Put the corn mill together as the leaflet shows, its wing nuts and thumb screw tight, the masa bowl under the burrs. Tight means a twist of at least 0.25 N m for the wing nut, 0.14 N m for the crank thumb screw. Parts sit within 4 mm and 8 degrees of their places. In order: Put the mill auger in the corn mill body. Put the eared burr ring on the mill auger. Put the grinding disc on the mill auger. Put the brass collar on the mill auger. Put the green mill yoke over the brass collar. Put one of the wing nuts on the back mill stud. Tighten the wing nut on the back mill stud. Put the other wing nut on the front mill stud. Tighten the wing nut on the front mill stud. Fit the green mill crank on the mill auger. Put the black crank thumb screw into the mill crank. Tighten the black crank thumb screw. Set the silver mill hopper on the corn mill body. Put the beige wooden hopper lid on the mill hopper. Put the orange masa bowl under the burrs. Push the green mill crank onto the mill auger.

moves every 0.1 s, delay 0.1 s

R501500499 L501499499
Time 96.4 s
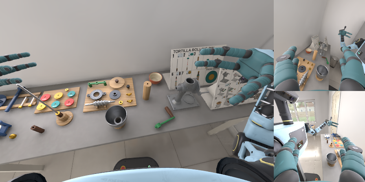C552 R547541291402507483484505599112t519434631i519566631m481566631r481434631e599601259 L408553315592507538539474411112t519566631i519434631m481434631r481566631e384591236

R501498499 L500498499
R501494499e500494500 L500493499e500494500
R500487499e500487500 L500487499e500487500
R500480499e499479499 L501479499e500479500
R500473498e500473501 L501472498e500473500
R501466498e502469503 L501466498e499469501
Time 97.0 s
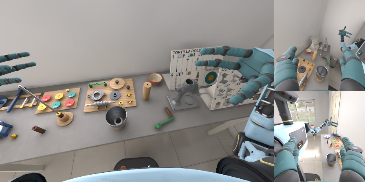C552 R547540291402507483484505599112t519434631i519566631m481566631r481434631e599601259 L408552315592507538539474411112t519566631i519434631m481434631r481566631e384591236

R501465498e502468504 L501465498e498468502
R501467499e502469503 L501467499e499470502
R500470499e501471502 L501469499e499471501
R500472499e500473500 L500472499e500472501
R501472499e500472500 L500472499e500472500
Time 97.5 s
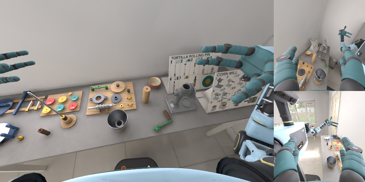C552 R547539291402507483484505598112t519434631i519566631m481566631r481434631e600600260 L408551315592507538539474411112t519566631i519434631m481434631r481566631e383590237

R501473499e499473499 L500473499e501472500
R501471499e500471500 L501470499e500471500
R501472498e499472500 L501472498e500472500
R501472498e500472500 L501471498e500472500
R501473498e499473500 L501473498e500473500
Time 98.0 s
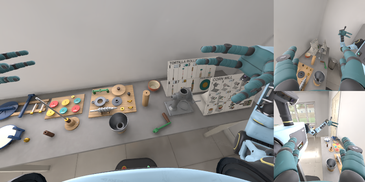C552 R547539291402507483484505599112t519434631i519566631m481566631r481434631e600600260 L408551315592507538539474411112t519566631i519434631m481434631r481566631e383590237

R500472499e500472500 L500472499e500472501
R500471499e500471500 L500471499e500471501
R500471499e500471500 L500470499e500471501
R501472499e500472500 L501471499e500471500
R501475498e498474498 L501475498e501474499
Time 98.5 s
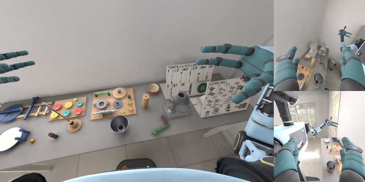C552 R547539291402507483484505599112t519434631i519566631m481566631r481434631e600600260 L408551315592507538539474411112t519566631i519434631m481434631r481566631e384590237

R501481498e497479496 L501481498e502478498
hold
hold
hold
hold
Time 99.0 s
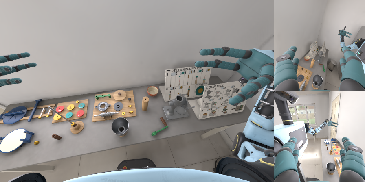C552 R547541291402507483484505599112t519434631i519566631m481566631r481434631e599601259 L408553315592507538539474411112t519566631i519434631m481434631r481566631e384591236

hold
B500496503
B500488508
B500478515
R506500499 B501468521
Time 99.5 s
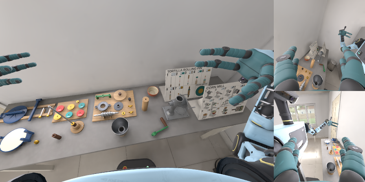C552 R548541291402508483484505599112t519434631i519566631m481566631r481434631e600601259 L408553315592507538539474411112t519566631i519434631m481434631r481566631e386591236

B501459527
B502452532
B502445536
B503440540
B503435543
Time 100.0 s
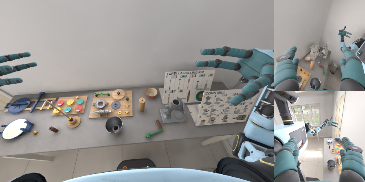C552 R548541291402507483484505599112t519434631i519566631m481566631r481434631e599601259 L408553315592507538539474411112t519566631i519434631m481434631r481566631e384591236

B503433545
B503431546
B503431546
B503432544
B503436542
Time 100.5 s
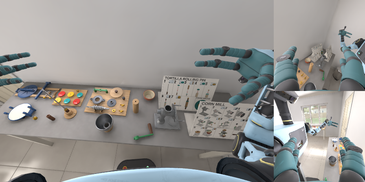C552 R547541291402507483484505599112t519434631i519566631m481566631r481434631e599601259 L408553315592507538539474411112t519566631i519434631m481434631r481566631e384591236

B503441540
B502446536
L497500499 B502453531
B501461526
B501470521
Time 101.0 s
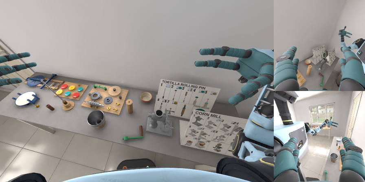C552 R547541291402507483484505598112t519434631i519566631m481566631r481434631e598601259 L408553315592507538539474412112t519566631i519434631m481434631r481566631e383591236

B500479514
B500489507
hold
hold
hold
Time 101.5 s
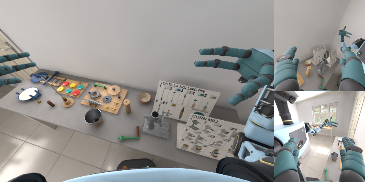C552 R547541291402507483484505598112t519434631i519566631m481566631r481434631e598601259 L407552315592507538539474412112t519566631i519434631m481434631r481566631e383591236

hold
hold
hold
R501500499
R498501502497499498500
